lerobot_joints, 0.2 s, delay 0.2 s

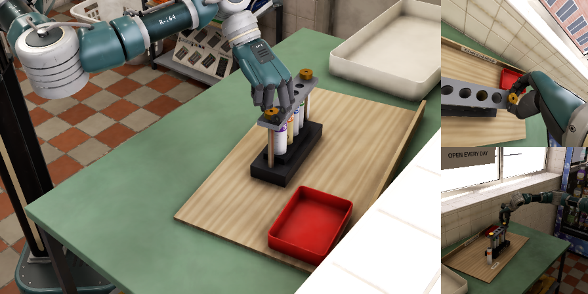R joints 80 60 -76 91 49 -91 80, 604 -384 180, -2 -1 -100, 62 -79 -1, 21, tips 17 29 124, 23 65 125, 6 65 124, -9 40 61, -21 40 55. Torso joints 694. Base. Camera 530 -1220 748, -3 79 -61, 100 -1 -5
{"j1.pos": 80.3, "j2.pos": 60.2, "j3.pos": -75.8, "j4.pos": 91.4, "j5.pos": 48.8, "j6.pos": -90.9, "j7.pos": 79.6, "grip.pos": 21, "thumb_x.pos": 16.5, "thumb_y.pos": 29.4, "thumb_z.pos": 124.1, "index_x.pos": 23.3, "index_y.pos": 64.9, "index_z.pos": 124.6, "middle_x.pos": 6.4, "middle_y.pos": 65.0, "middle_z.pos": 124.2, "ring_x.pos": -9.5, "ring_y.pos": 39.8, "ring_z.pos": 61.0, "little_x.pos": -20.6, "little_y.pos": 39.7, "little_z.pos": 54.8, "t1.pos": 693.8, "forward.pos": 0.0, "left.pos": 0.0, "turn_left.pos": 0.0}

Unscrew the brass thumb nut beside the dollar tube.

{"j1.pos": 77.4, "j2.pos": 69.9, "j3.pos": -72.9, "j4.pos": 89.9, "j5.pos": 71.3, "j6.pos": -61.6, "j7.pos": 23.6, "grip.pos": 6, "thumb_x.pos": 15.6, "thumb_y.pos": 46.4, "thumb_z.pos": 119.1, "index_x.pos": 22.4, "index_y.pos": 58.1, "index_z.pos": 123.5, "middle_x.pos": 6.4, "middle_y.pos": 58.2, "middle_z.pos": 122.2, "ring_x.pos": -10.4, "ring_y.pos": 40.7, "ring_z.pos": 57.3, "little_x.pos": -20.9, "little_y.pos": 40.6, "little_z.pos": 51.6, "t1.pos": 694.0, "forward.pos": 0.1, "left.pos": -0.1, "turn_left.pos": 0.0}
